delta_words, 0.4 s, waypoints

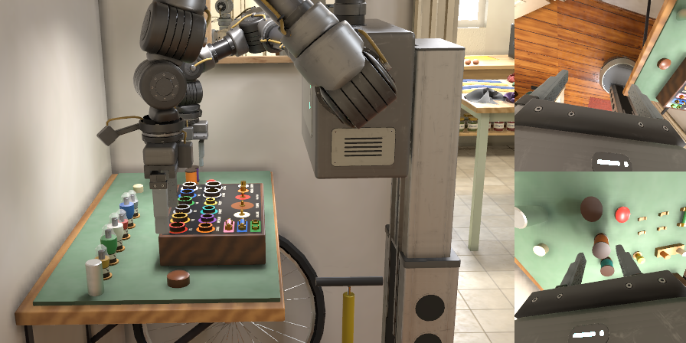R -207 541 1922, 0 100 0, 100 0 0, 56. L -151 370 1022, 0 100 0, -1 0 100, 110. Base. Camera 644, 0 29 96, 100 2 0

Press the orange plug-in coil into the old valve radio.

R down 7 near 1 L right 0 B500500500
